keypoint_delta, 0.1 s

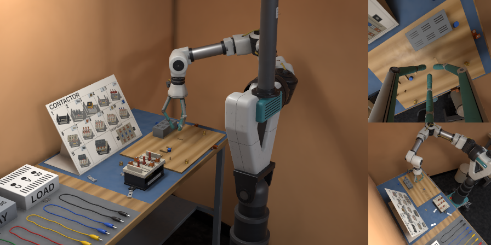R -11 986 2079, 0 100 0, 100 0 1, 23, tips 0 -17 199, 16 9 200, -15 9 200. Base. Camera 1886, 1 42 91, 100 -2 0

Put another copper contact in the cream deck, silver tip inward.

R539514571496499501505499502t500500500i500500500m500500500 B500500500
